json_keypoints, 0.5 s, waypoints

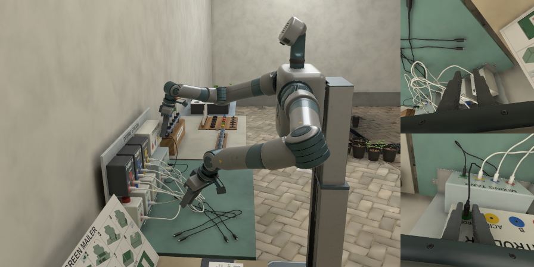R 717 -267 243, 24 0 -97, 1 100 0, 20. L 495 403 195, 47 -34 -81, 58 82 0, 25. Base. Camera 288 1671 887, 11 -94 -31, -99 -11 -3
{"right": {"points": [687.6, -266.7, 359.2, 716.5, -287.0, 242.8, 716.9, -247.1, 242.8]}, "left": {"points": [438.4, 443.7, 292.7, 508.0, 421.5, 194.8, 481.8, 384.6, 195.0]}, "base": [0.0, 0.0, 0.000]}

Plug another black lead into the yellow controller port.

{"right": {"points": [622.7, -201.2, 381.7, 650.1, -221.4, 265.0, 650.2, -181.6, 264.9]}, "left": {"points": [438.2, 443.5, 292.8, 507.8, 421.3, 195.0, 481.6, 384.4, 195.2]}, "base": [0.1, 0.0, 0.000]}
